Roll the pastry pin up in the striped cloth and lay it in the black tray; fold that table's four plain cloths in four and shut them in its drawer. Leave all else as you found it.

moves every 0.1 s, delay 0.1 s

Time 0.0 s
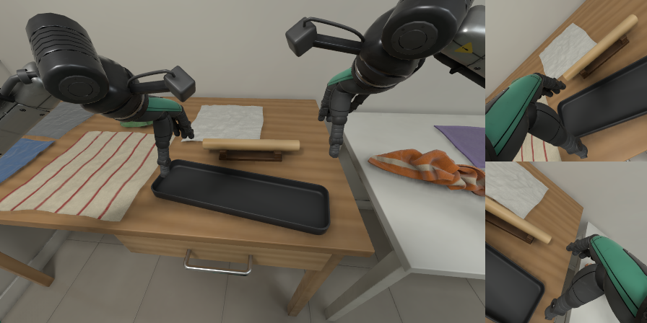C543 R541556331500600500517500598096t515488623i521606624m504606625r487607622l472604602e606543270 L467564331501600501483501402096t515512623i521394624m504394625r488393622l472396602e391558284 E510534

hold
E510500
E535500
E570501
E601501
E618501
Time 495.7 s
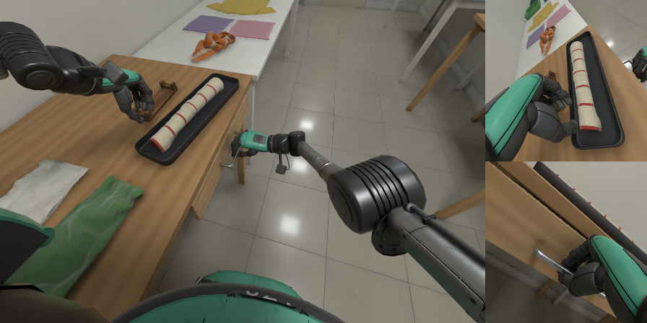C554 R493643363445582517421443524000t515543623i521552626m506549623r488553622l472558610e548570285 L440580348502600508479509403026t515474624i521432625m504433625r487432622l472430609e375526259 E511549

hold
Re507497502
hold
Re508498501
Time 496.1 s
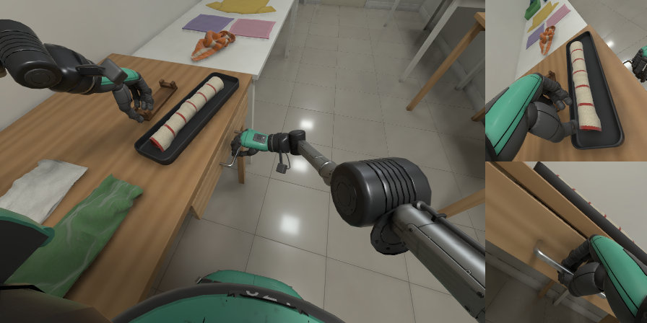C554 R493642363445582517422443524000t515543623i521552626m506549623r488552621l472558610e549569285 L440580348502600508479509403026t515474624i521432625m504433625r487432622l472430609e375526258 E511549

hold
Re507499500
hold
R504498500e508500500
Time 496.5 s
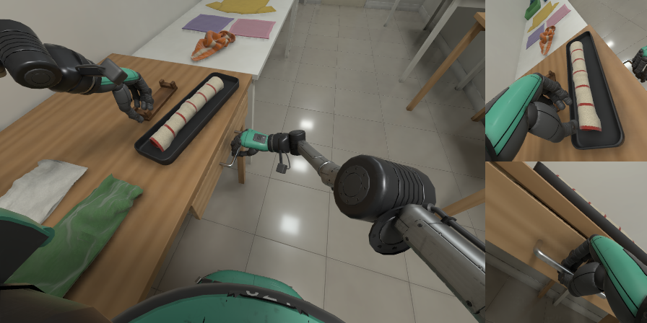C554 R493642362445582517422443524000t515543623i521552626m506549623r488552621l472558610e551570285 L440580348502600508479509403026t515474624i521432625m504433625r487432622l472430609e375526258 E511549

Re509501500
hold
Re506501499
hold
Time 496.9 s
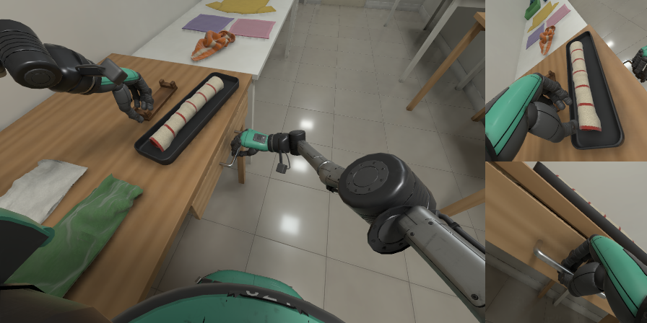C554 R493642362445582516422443524000t515543622i521552626m506549623r488552621l472558610e553571284 L440579348502600508479509403026t515474624i521432625m504433625r487432622l472430609e375525258 E511549

Re507502498
hold
Re506503498
hold
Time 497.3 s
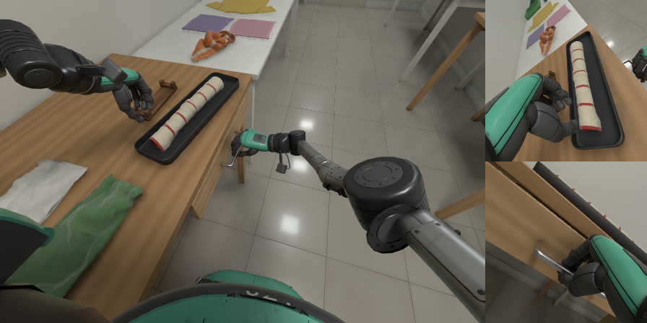C554 R493642362445582516422443524000t515543622i521552626m506549623r488552621l472558610e553572284 L440580348502600508479509403026t515474624i521432625m504433625r487432622l472430609e375526258 E511549

Re506503498
hold
hold
hold
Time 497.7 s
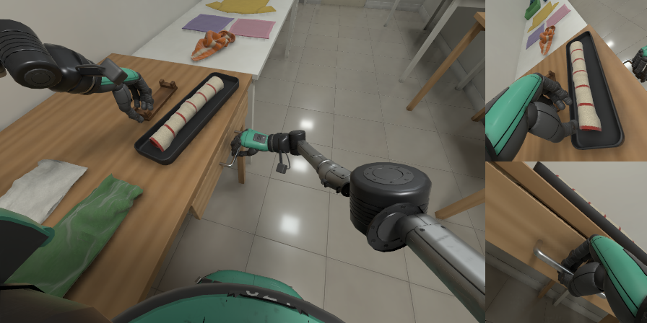C554 R493642362445582516422443524000t515543623i521552626m506549623r488552621l472558610e554573283 L440579348502600508479509403026t515474624i521432625m504433625r487432622l472430609e375526258 E511549

R504498500500501501500e496502498
R504498500501501503500
R505498499501501504500
R504497499
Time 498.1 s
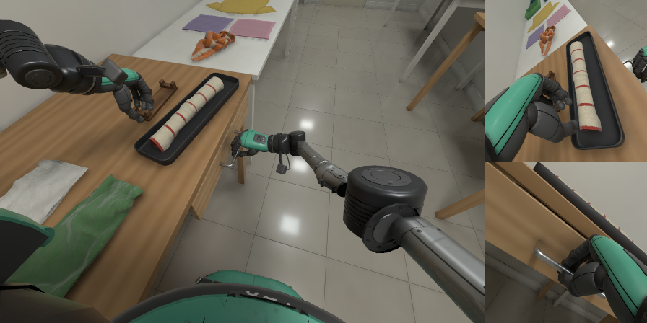C554 R493642362443581518423441523000t515543623i521552626m506549623r488552621l472558610e550574282 L440580348502600508479509403026t515474624i521432625m504433625r487432622l472430609e375526258 E511549

R504497499500500502500
R505497499
R506498499499501501500e491501499
R508499498499501500500e482503496
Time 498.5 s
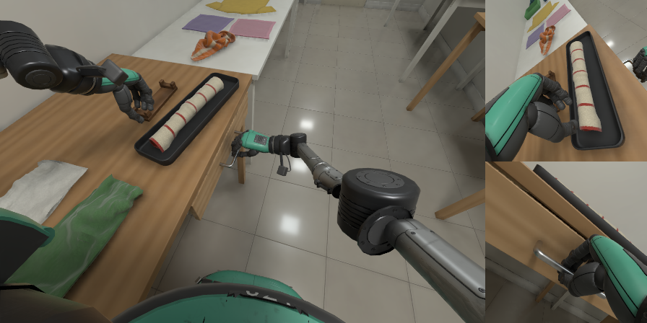C554 R494642362442580518424439523000t515543622i521552626m506549623r488552621l472558610e549575281 L440580348502600508479508403026t515474624i521432625m504433625r487432622l472430609e375526258 E511549

R514502498499502499500e482507493
R513499498499501498500e486512489
R512498497e490515487
R511497497e493515487
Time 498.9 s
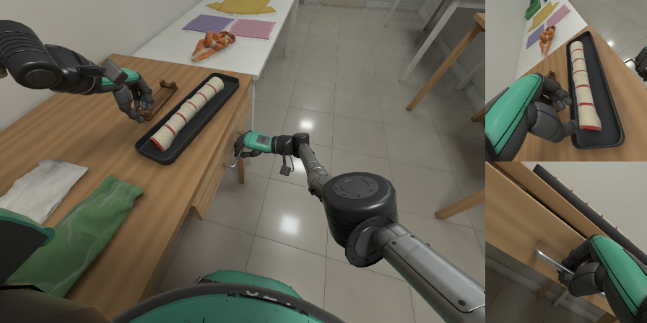C554 R497642362444581517422442524000t515543622i521552626m506549623r488553621l472559610e543578279 L440580348502600508479509403026t515474624i521432625m504433625r487432622l472430609e375526259 E511549

R514497496500500500500e495514488
R517497495500500499500e496512489
R519497494500501499500e497511490
R520497494499501499500e498510490
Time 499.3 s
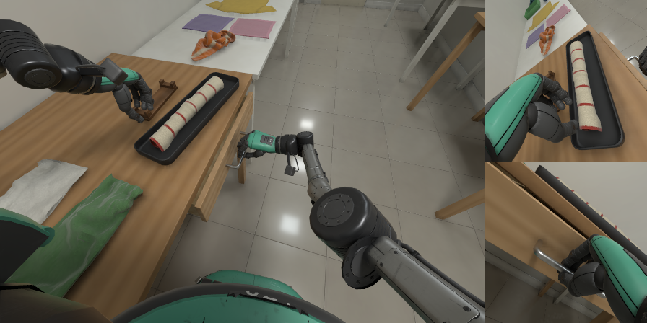C554 R500642360445582516421443524000t515543622i521553626m506549623r488553621l472559610e542582275 L440580348502600508479508403026t515474624i521432625m504433625r487432622l472430609e375525258 E511549

R520497494499501499500e500509491
R519497494e501509491
R519497494500501499500e502508492
R519497494e503508493
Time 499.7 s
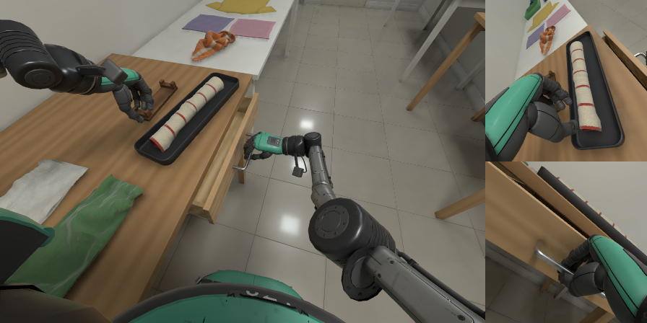C554 R506642358446583516421444524000t515543622i521553626m506549623r488553621l472559610e542585272 L440580348502600508479509403026t515474624i521432625m504433625r487432622l472430609e375526258 E511549

R520497494e504508493
R520497494e505508493
R519497494e506508494
R518497495e506507494
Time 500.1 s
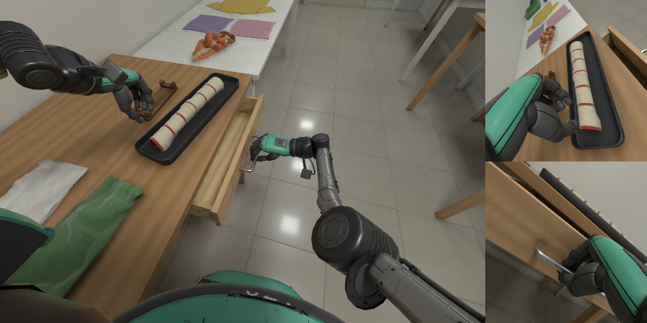C554 R512642357447583516420445524000t515543622i521553626m506549623r488553621l472559610e544588270 L440580348502600508479509403026t515474624i521432625m504433625r487432622l472430609e375526258 E511549

R517497495e506507495
R516497496e506506495
R513497496e506505496
R512497497e505505496
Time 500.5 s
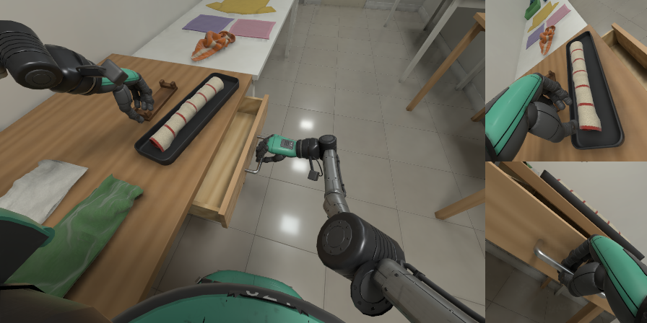C554 R516642355447583516420445524000t515543622i521553626m506549623r488553621l472559610e547589269 L440580348502600508479509403026t515474624i521432625m504433625r487432622l472430609e375526258 E511549

Re504504497
hold
hold
hold
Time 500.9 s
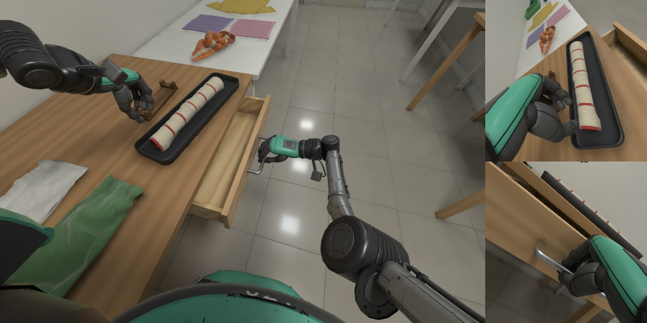C554 R517642355447583516420445524000t515543622i521553626m506549623r488553621l472559610e547590268 L440580348502600508479509403026t515474624i521432625m504433625r487432622l472430609e375526258 E511549

R506496499 L501498499
Re498506497
R506495499e496513496 L501497499e500504499
Re493520495 Le501508498
R506495499e491523495 Le501510498
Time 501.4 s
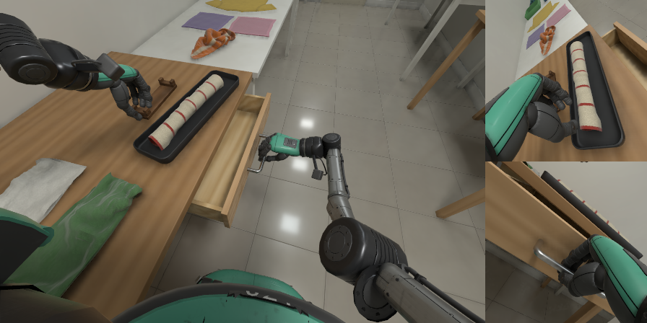C555 R517639354447583516420445524000t515543622i521553626m506549623r488553621l472559610e546591266 L440576347502600508479509403026t515474624i521432625m504433625r487432622l472430609e375524257 E511549

Re491525495 Le501512498
Re492524496 L501498499e501512498
R506496499e493522497 L502499498e501511498
Re495517498 L502499499e501509499
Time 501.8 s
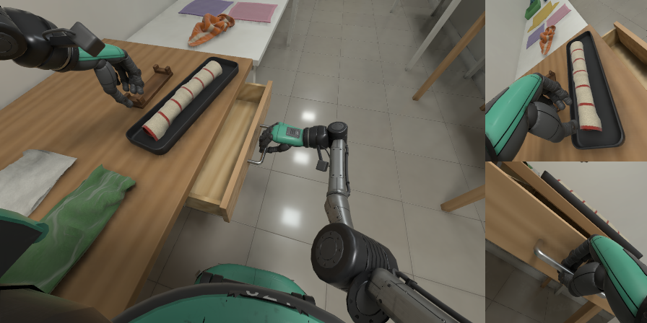C557 R516631351447583516420445524000t516543622i521553626m506549623r488553621l472559610e541592262 L439568344502600508479509403026t515474624i521432625m504433625r487432622l472430609e375521253 E511549

R506497499 Le501507500
hold
hold
hold
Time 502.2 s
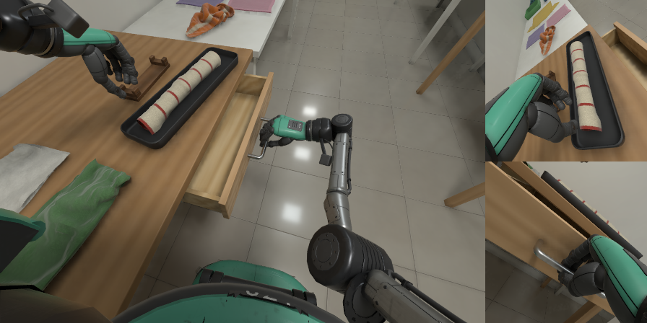C557 R516628349447583516420445524000t516543622i521553626m506549623r488553621l472559610e540592260 L439565342502600508479509403026t515474624i521432625m504433625r487432622l472430609e375519251 E511549

hold
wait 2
R508497498
R510497497
R512497497
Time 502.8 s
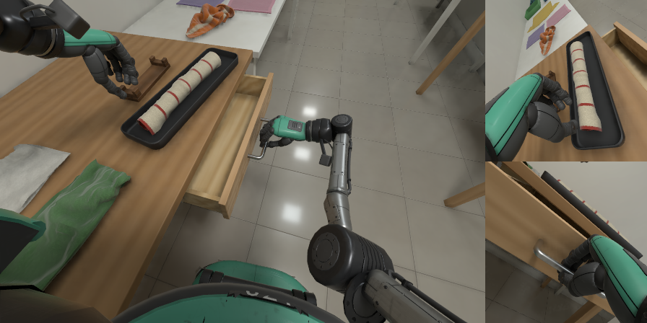C557 R516628349447583516420445524000t516543622i521553626m506549623r488553621l472559610e540593260 L439565342502600508479509403026t515474624i521432625m504433625r487432622l472430609e375520252 E511549

R512497497e508503497
R512497497
R512497497
R512497497
